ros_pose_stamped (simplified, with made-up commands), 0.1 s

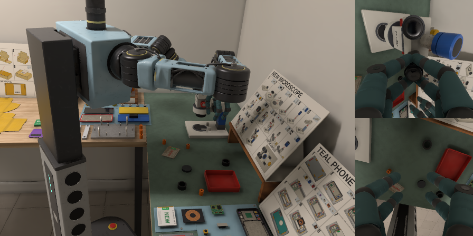R 433 -238 1022, -1 0 -100, -25 -97 0, 38, tips 19 -27 131, 19 27 131, -19 27 131, -19 -27 131. L 484 -22 1070, 59 -33 -74, 64 -38 67, 0, tips 20 3 130, 19 -8 131, -19 -6 130, -19 6 130. Base. Camera -352 -959 1530, 56 69 -46, 79 -60 7
right_pose: {position: {x: 0.4330, y: -0.2384, z: 1.0222}, orientation: {x: 0.992, y: -0.127, z: -0.004, w: 0.000}}
right_gripper: {position: 0.0382}
right_thumb: {thumb_x: 0.0186, thumb_y: -0.0272, thumb_z: 0.1309}
right_index: {index_x: 0.0186, index_y: 0.0272, index_z: 0.1311}
right_middle: {middle_x: -0.0186, middle_y: 0.0271, middle_z: 0.1309}
right_ring: {ring_x: -0.0186, ring_y: -0.0268, ring_z: 0.1313}
left_pose: {position: {x: 0.4838, y: -0.0220, z: 1.0696}, orientation: {x: 0.809, y: 0.464, z: 0.184, w: 0.310}}
left_gripper: {position: 0.0000}
left_thumb: {thumb_x: 0.0196, thumb_y: 0.0032, thumb_z: 0.1304}
left_index: {index_x: 0.0186, index_y: -0.0084, index_z: 0.1309}
left_middle: {middle_x: -0.0186, middle_y: -0.0059, middle_z: 0.1299}
left_ring: {ring_x: -0.0186, ring_y: 0.0062, ring_z: 0.1302}
base: {forward: 0.0000, left: 0.0000, turn_left: 0.000}

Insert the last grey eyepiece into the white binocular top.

right_pose: {position: {x: 0.4329, y: -0.2385, z: 1.0222}, orientation: {x: 0.992, y: -0.127, z: -0.004, w: 0.000}}
right_gripper: {position: 0.0376}
right_middle: {middle_x: -0.0186, middle_y: 0.0270, middle_z: 0.1309}
left_pose: {position: {x: 0.4878, y: -0.0243, z: 1.0650}, orientation: {x: 0.809, y: 0.463, z: 0.184, w: 0.311}}
left_gripper: {position: 0.0004}
left_thumb: {thumb_x: 0.0185, thumb_y: -0.0065, thumb_z: 0.1255}
left_index: {index_x: 0.0186, index_y: 0.0084, index_z: 0.1224}
left_middle: {middle_x: -0.0186, middle_y: 0.0071, middle_z: 0.1233}
left_ring: {ring_x: -0.0186, ring_y: -0.0074, ring_z: 0.1233}
